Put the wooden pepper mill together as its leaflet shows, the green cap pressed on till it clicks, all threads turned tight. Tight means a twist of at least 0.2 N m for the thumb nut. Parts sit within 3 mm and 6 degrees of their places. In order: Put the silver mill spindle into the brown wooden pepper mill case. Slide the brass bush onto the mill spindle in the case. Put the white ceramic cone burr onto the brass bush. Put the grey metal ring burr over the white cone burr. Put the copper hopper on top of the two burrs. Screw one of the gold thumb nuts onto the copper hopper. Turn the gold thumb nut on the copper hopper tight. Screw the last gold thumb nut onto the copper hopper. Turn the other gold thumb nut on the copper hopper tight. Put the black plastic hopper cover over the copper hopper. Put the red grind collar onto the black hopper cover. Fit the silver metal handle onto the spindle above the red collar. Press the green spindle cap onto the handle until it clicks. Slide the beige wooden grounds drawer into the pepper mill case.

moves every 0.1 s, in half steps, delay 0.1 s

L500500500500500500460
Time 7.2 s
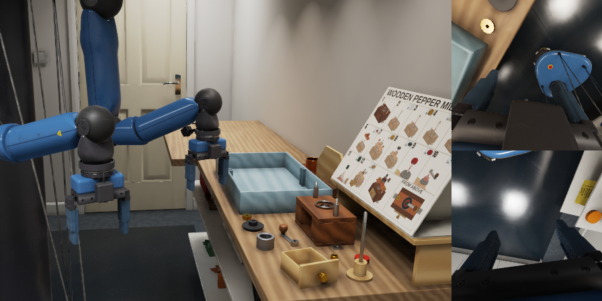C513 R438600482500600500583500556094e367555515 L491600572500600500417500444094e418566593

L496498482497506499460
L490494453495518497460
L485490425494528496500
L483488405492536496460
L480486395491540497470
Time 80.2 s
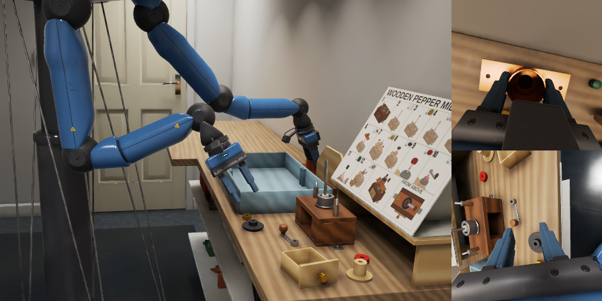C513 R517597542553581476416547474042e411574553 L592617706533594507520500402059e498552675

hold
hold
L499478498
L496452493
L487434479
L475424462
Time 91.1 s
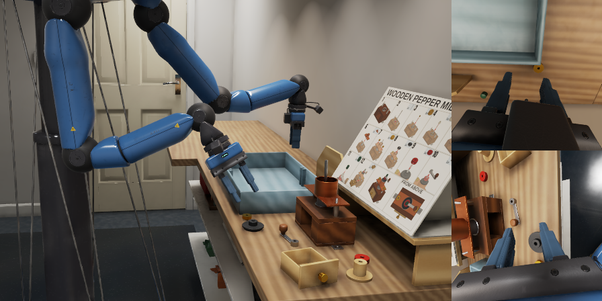C513 R517597542553581476416547474042e411574553 L571599703499600500496500600050e497552675

L503562522
L503568508
L501560502
L500538500
L497516499
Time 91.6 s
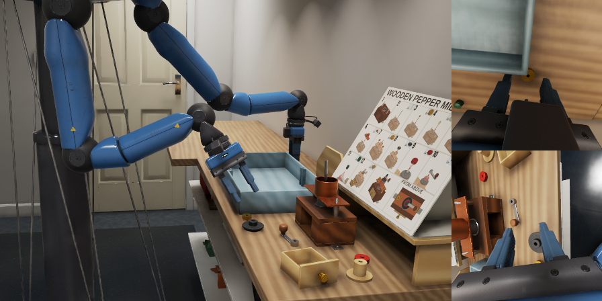C513 R518597542553581476416547474042e411574553 L572615708500600500493500600050e498550678

hold
hold
hold
L501510504500500500492
L502518506
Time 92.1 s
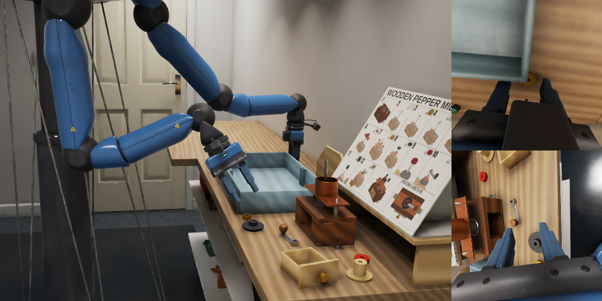C513 R517597542553581476416547474042e411574553 L571617708500600500493500600050e498551677

L501520504
L501520502
L500512500
L500502500
hold
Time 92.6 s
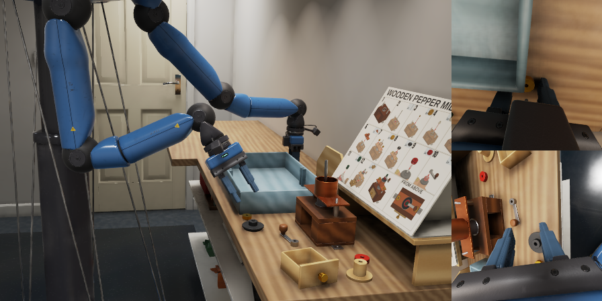C513 R518597542553581476416547474042e411574553 L572622709500600500493500600042e499549678

L500498500500500500460
L500500500500500500460
L500500500500500500472
hold
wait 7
L502502499
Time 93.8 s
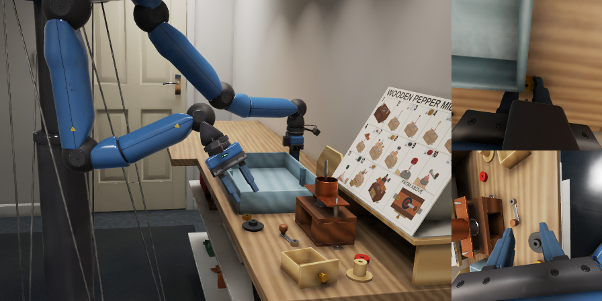C513 R517597542553581476416547474042e411574553 L572622709500600500493500600025e499549678

hold
L500502500
hold
L500498500
L499478498
L501456491
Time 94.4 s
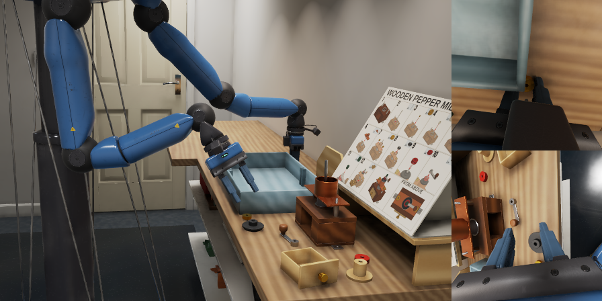C513 R517597542553581476416547474042e411574553 L572622709500600500493500600025e499549678

L506446475499506498500
L511442458501510496500
L518436439503512495500
L523430425502516493500
L523428418502516493500
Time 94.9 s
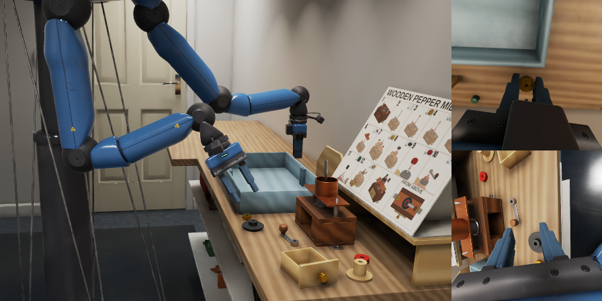C513 R517597542553581476416547474042e411574553 L575607700504600501500499600025e497553673

L523426418502516493500
L520430415502516493500
L516436410500514494500
L512448403500514494500
L507458396501516496500
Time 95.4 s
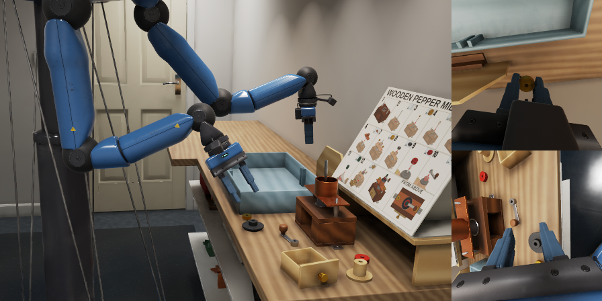C513 R518597542553581476416547474042e411574553 L580588676511599502515496599025e498554663

L497474391500522500500
L490488389499526503500
L486500389499526504500
L482506390499524504500
L479508389499524504500
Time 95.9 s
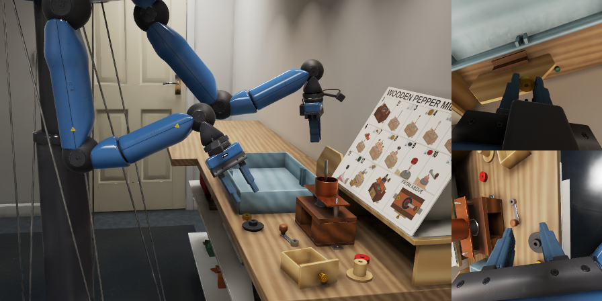C513 R518597542553581476416547474042e411574553 L579582646511599500535496594025e499554651

L479510389500522506500
L480510391500520506500
L480508391499520504500
L480508391499522503500
L480510391499522504500
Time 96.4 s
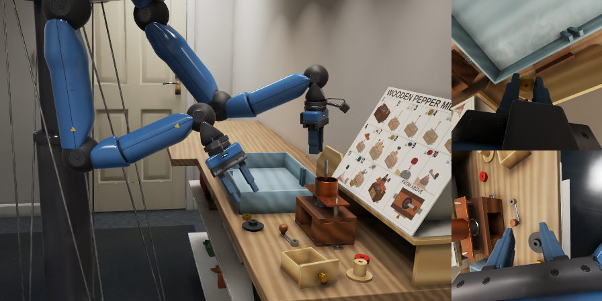C513 R518597542553581476416547474042e411574553 L574585615506600499554498584025e498553638

L480510391501520504500
L479508389501520504500
L481508393501520504500
L481508399501520502500
L484506415501516502500
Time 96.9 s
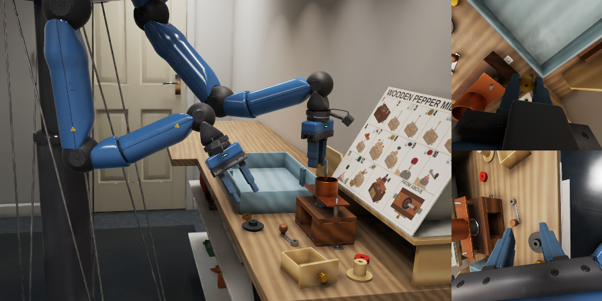C513 R517597542553581476416547474042e411574553 L568588585502600500570499572025e499546623

L488504434499512503500
L494500464498508501500
hold
L500498500500500500500
hold
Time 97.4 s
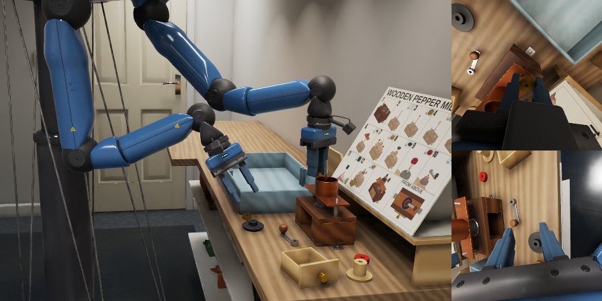C513 R517597542553581476416547474042e411574553 L566589570501600500577500564025e500541615

hold
hold
L499504498
L498506494
L499506492
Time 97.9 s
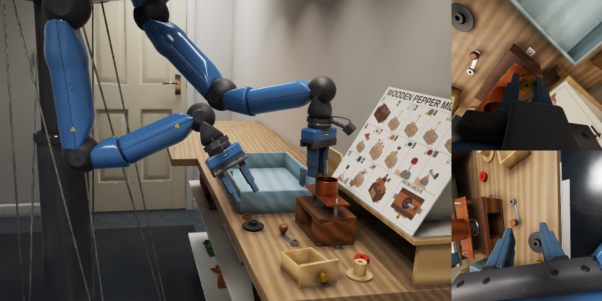C513 R517597542553581476416547474042e411574553 L566590570500600500577500564025e500541615

L499506492
L499508492
L500508494
L499508498
L500510500
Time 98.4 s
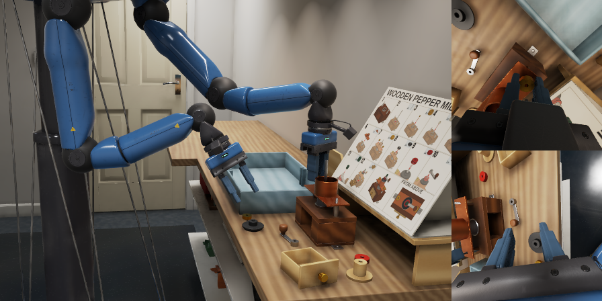C513 R517597542553581476416547474042e411574553 L566592568500600500577500564025e500540613

L498512501
L498510501
L500508500
L500504500
L500500500
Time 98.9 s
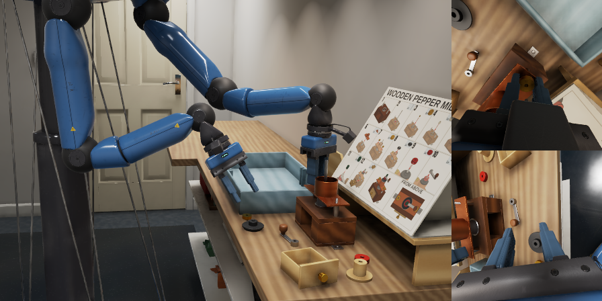C513 R517597542553581476416547474042e411574553 L566594568501600500577500564025e500540613

hold
hold
hold
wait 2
L500500500500546500500
L500500500500592500500
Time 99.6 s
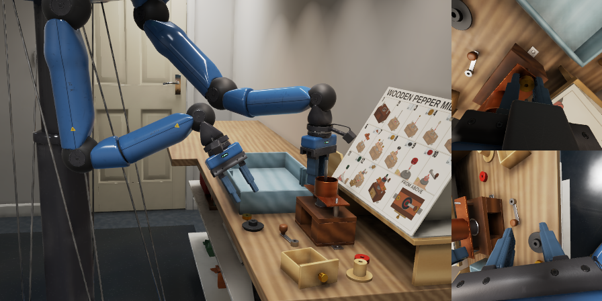C513 R517597542553581476416547474042e411574553 L566594568500600500580500560025e500540613

L500500500500606500500
L500500500500608500500
L500500500500610500500
L500500500502608499500
L500500500502608499500
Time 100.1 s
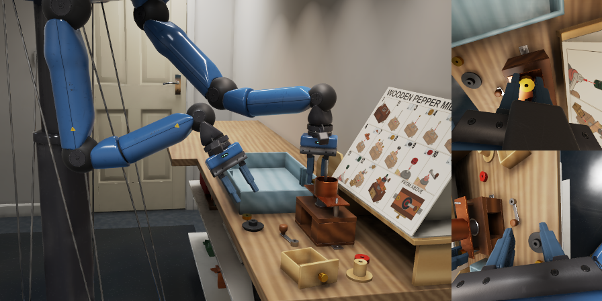C513 R517597542553581476416547474042e411574553 L566594568500600499593500463025e500540614

L500500500500610500500
L500500500500608500500
L500500500500608500500
L500500500500608500500
L500500500502608499500
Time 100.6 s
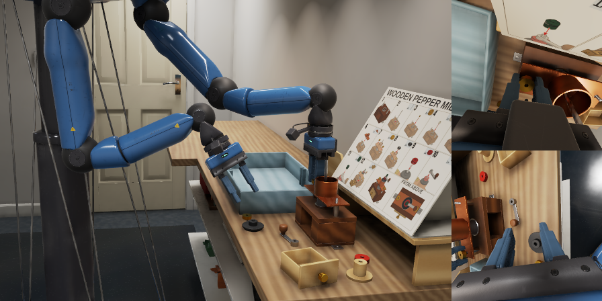C513 R517597542553581476416547474042e411574553 L566594568500600500515500401025e500540614

L500500500501608497500
L500500500500610500500
L500500500500610500500
L500500500502608499500
L500500500502608499500
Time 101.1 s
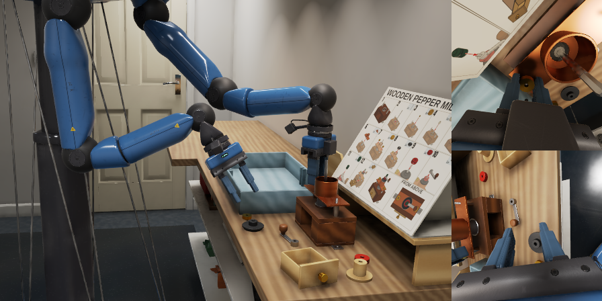C513 R517597542553581476416547474042e411574553 L566594568500600499422500438025e500540614

L500500500500608500500
L500500500500608500500
L500500500501608497500
L500500500501608497500
L500500500500610500500
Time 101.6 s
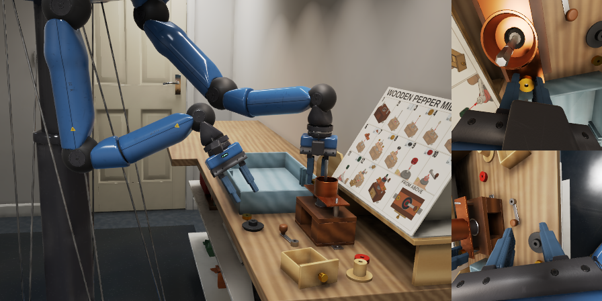C513 R517597542553581476416547474042e411574553 L566594568500600500407500536025e500540614

L500500500500610500500
L500500500499608498500
L500500500501608497500
L500500500502606499510
L500500500500600500508
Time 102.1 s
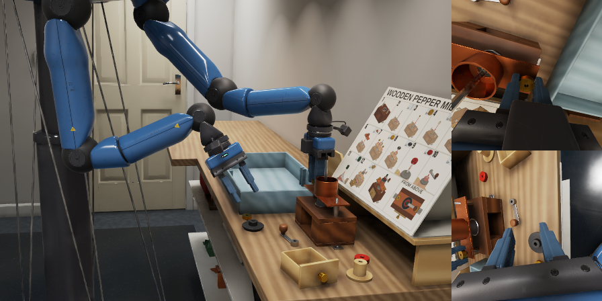C513 R517597542553581476416547474042e411574553 L566595568501600500484500599025e500540614

L500500500500578500500
L500500500500504500500
L500500500500428500500
L500500500500396500500
L500498500498392501500
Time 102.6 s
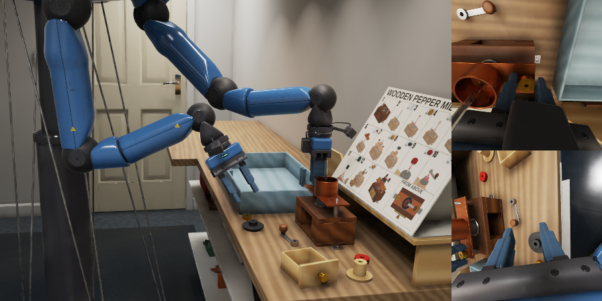C513 R518597542553581476416547474042e411574553 L566595568500600500490500599033e500540613

L498498501498392501500
L498500501500392500500
L500500500500392500500
L500500500500390500500
L500500500500390500500
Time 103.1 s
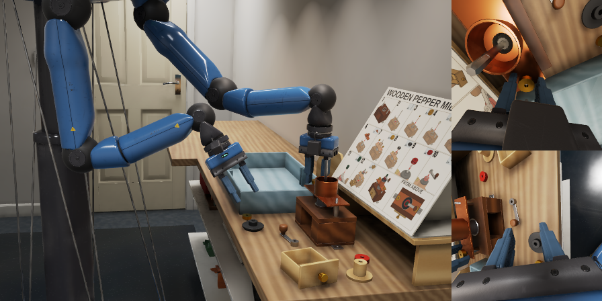C513 R517597542553581476416547474042e411574553 L566595568500600500409501541033e500540614

L500498500498392501500
L500498500498392501500
L498500501500392500500
L498500501500392500500
L500500500498392501500
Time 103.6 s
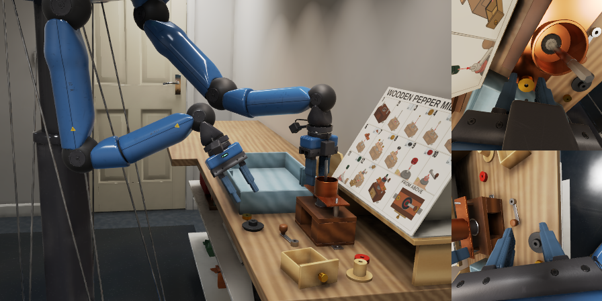C513 R517597542553581476416547474042e411574553 L566595568501600500419501442033e500540614

L500500500498392501500
L500498500500392500500
L500498500500392500500
L500500500498392501500
L498500501498392501500
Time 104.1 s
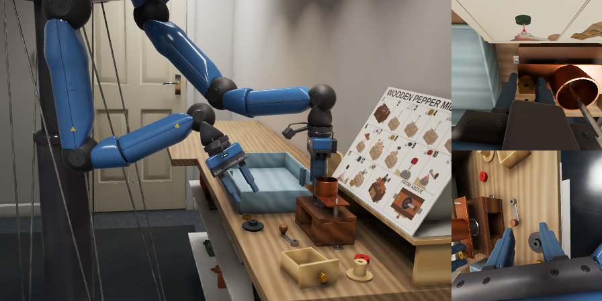C513 R517597542553581476416547474042e411574553 L566595568501600500509500400033e500540613

L498500501498390501500
L500498500500392500500
L500498500500392500500
L500500500498392501500
L500500500498392501500
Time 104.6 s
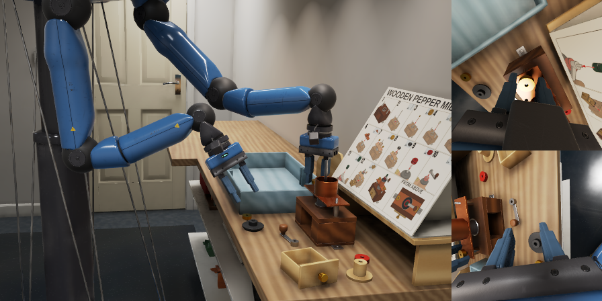C513 R517597542553581476416547474042e411574553 L566595568500600500591500458033e500540613

L500500500500392500500
L500500500500392500482
L500498500500400500500
L500498500500416500500
L498500501500450500500
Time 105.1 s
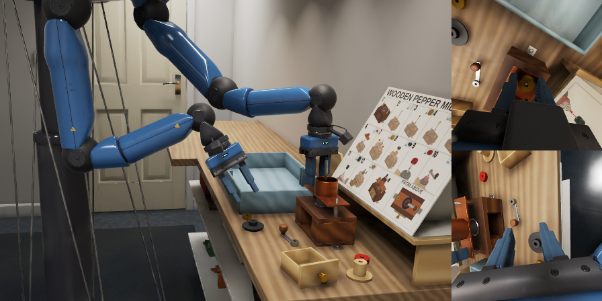C513 R517597542553581476416547474042e411574553 L566595568500600500585500553033e500540613

hold
hold
hold
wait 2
L498500501500546500500
L498500501500592500500
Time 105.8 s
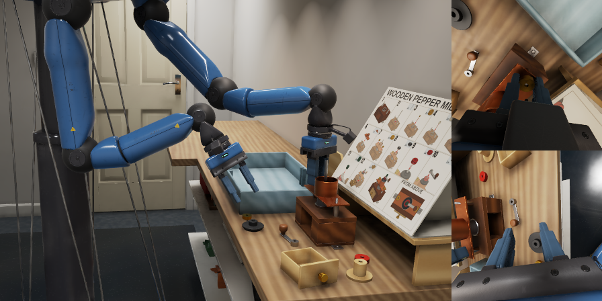C513 R518597542553581476416547474042e411574553 L566595568500600500580500560026e500540613

L498500501500608500500
L500500500500608500500
L500500500500608500500
L500500500500608500500
L500500500502608499500
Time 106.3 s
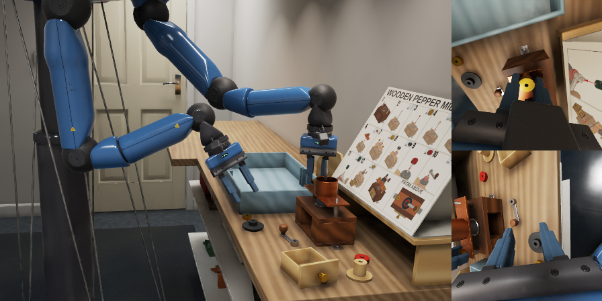C513 R517597542553581476416547474042e411574553 L566595568500600500593500463026e500540614

L500500500502610499500
L500500500500610500500
L500500500500608500500
L500500500500608500500
L500500500500608500500
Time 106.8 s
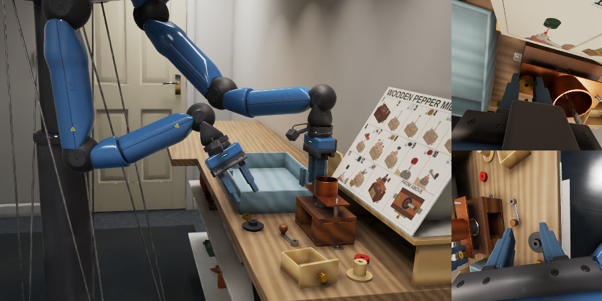C513 R517597542553581476416547474042e411574553 L566595568500600500515500401026e500540614

L500500500502608499500
L500500500502608499500
L500500500500610500500
L500500500500610500500
L500500500501608497500
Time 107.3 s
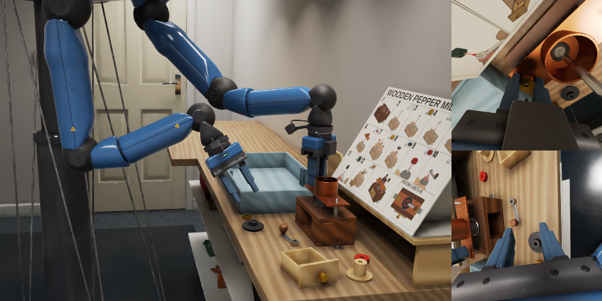C513 R517597542553581476416547474042e411574553 L566595568500600500422500438026e500540614

L500500500499608498500
L500500500500608500500
L500500500502608499500
L500500500501608497500
L500500500500610500500
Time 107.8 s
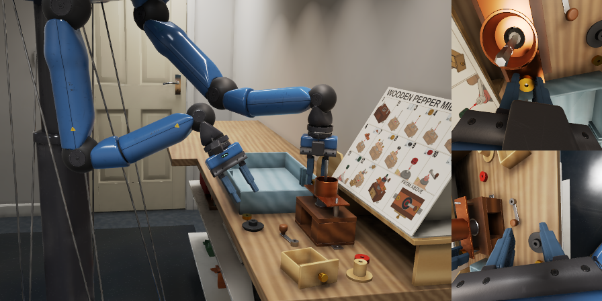C513 R517597542553581476416547474042e411574553 L566595568500600500407500536026e500540614

L500500500500610500500
L500500500499608498500
L500500500500608500500
L498500501500606500510
L498500501499600498507
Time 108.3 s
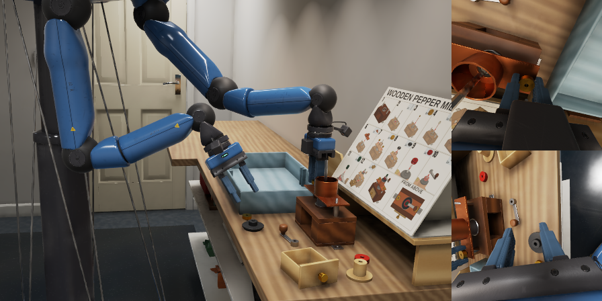C513 R517597542553581476416547474042e411574553 L566595568500600500484500599026e500540614

L498500501502578499500
L498500501500504500500
L500500500500428500500
L500500500500396500500
L500498500498392501500
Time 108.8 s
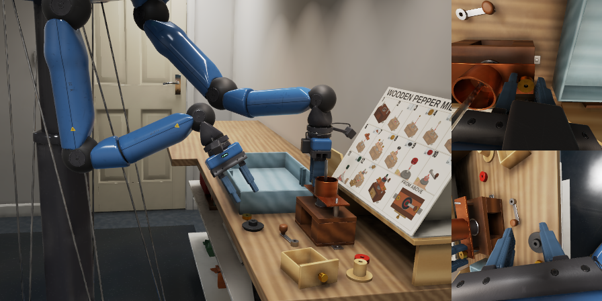C513 R517597542553581476416547474042e411574553 L566595568500600500489500599033e500540614

L500500500498392501500
L500500500500392500500
L500498500500392500500
L500498500500392500500
L500500500500390500500
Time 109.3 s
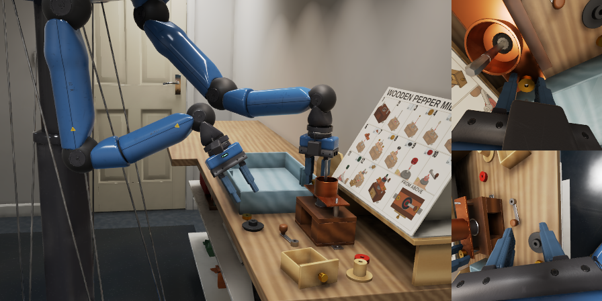C513 R517597542553581476416547474042e411574553 L566595568500600500409501541033e500540614

L500500500500390500500
L498500501498392501500
L498498501498392501500
L500500500500392500500
L500498500500392500500
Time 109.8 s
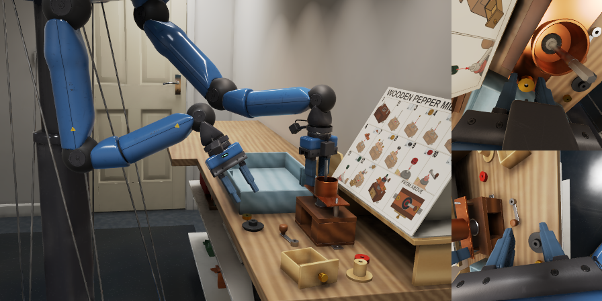C513 R517597542553581476416547474042e411574553 L566595568500600500419500442033e500540614

L500498500498392501500
L500500500498392501500
L500500500500392500500
L500500500500392500500
L498500501498390501500
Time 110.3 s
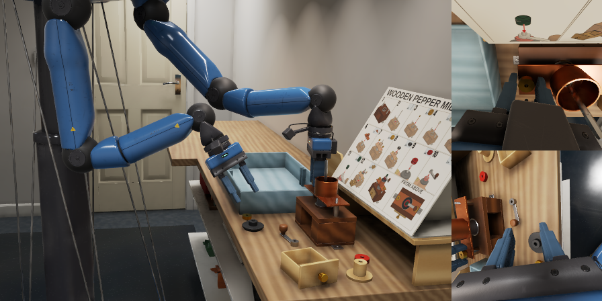C513 R517597542553581476416547474042e411574553 L566595568501600500509500400033e500540613

L498500501498390501500
L500498500500392500500
L500498500500392500500
L500500500498392501500
L500500500498392501500
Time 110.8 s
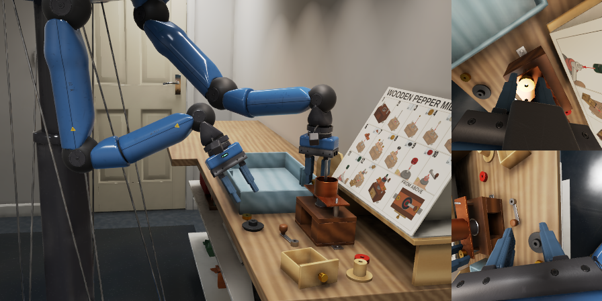C513 R517597542553581476416547474042e411574553 L566595568500600500591500458033e500540613

L500500500500392500500
L498500501500392500482
L498498501500400500500
L500498500500416500500
L500500500500450500500
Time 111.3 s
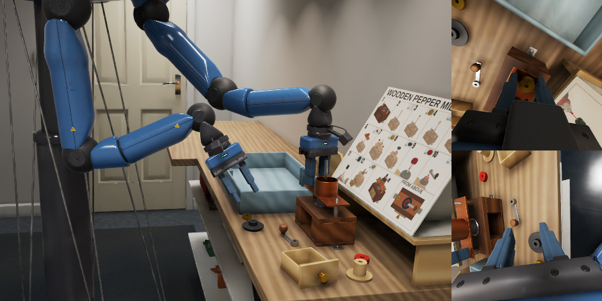C513 R517597542553581476416547474042e411574553 L566595568500600500585500553033e500540614

L500500500
hold
hold
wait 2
L500500500500546500500
L500500500500592500500
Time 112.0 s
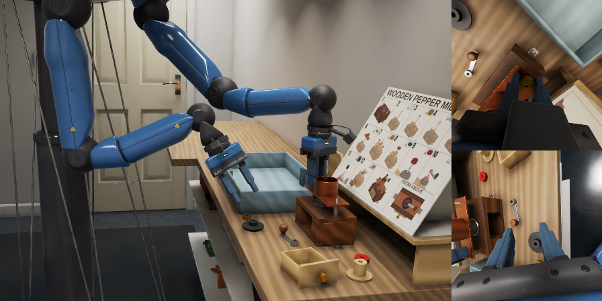C513 R517597542553581476416547474042e411574553 L566595568500600500580500560026e500540613

L500500500500608500500
L500500500500608500500
L500500500500608500500
L500500500500608500500
L500500500499610498500
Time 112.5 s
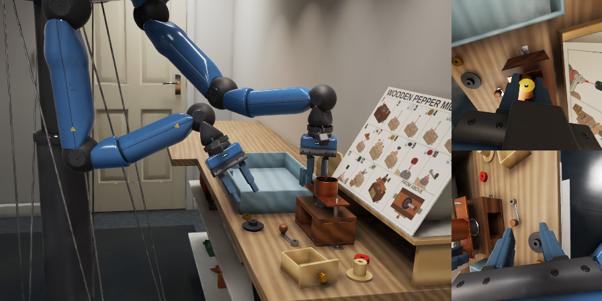C513 R517597542553581476416547474042e411574553 L566595568500600500593500463026e500540614

L500500500499610498500
L500500500502608499500
L500500500502608499500
L500500500500608500500
L500500500500608500500
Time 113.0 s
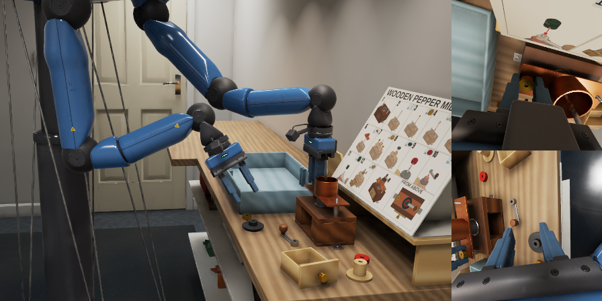C513 R517597542553581476416547474042e411574553 L566595568500600500515500401026e500540614

L500500500500608500500
L500500500502608499500
L500500500502610499500
L500500500500610500500
L500500500499608498500
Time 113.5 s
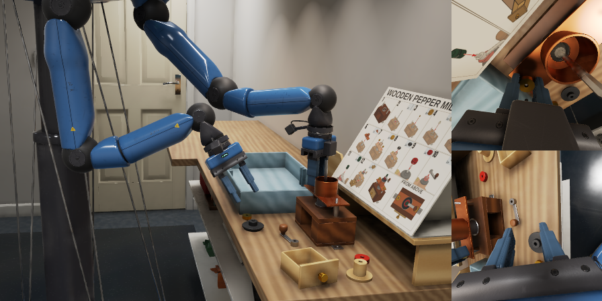C513 R517597542553581476416547474042e411574553 L566595568500600500422500438026e500540614

L500500500501608497500
L500500500502608499500
L500500500502608499500
L500500500500608500500
L500500500500610500500
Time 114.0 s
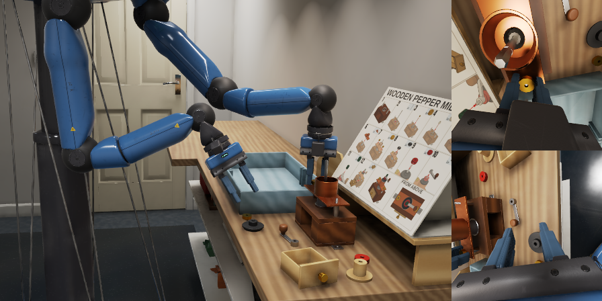C513 R517597542553581476416547474042e411574553 L566595568500600500407500536026e500540613

L500500500499610498500
L500500500499608498500
L500500500500608500500
L500500500502606499510
L500500500501600497507
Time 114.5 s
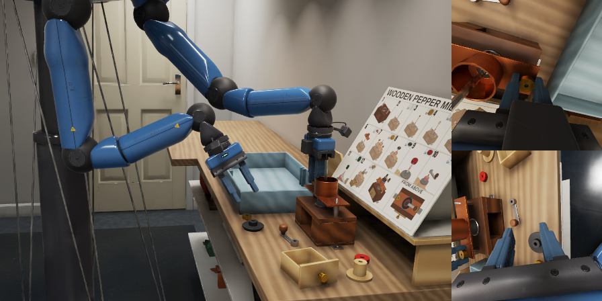C513 R517597542553581476416547474042e411574553 L566595568500600500484500599026e500540614

L500500500500578500500
L500500500500504500500
L500500500500428500500
L498500501500396500500
L498500501498392501500
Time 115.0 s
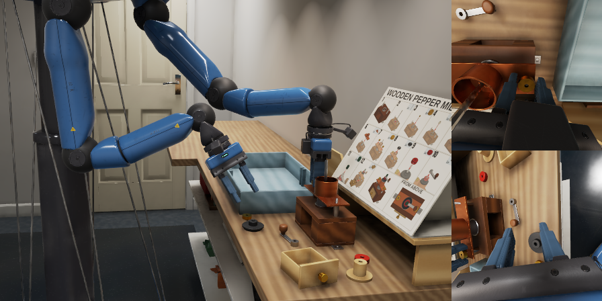C513 R518597542553581476416547474042e411574553 L566595568500600500489500599033e500540614

L498500501498392501500
L500498500500392500500
L500498500500392500500
L500500500500390500500
L500500500500390500500
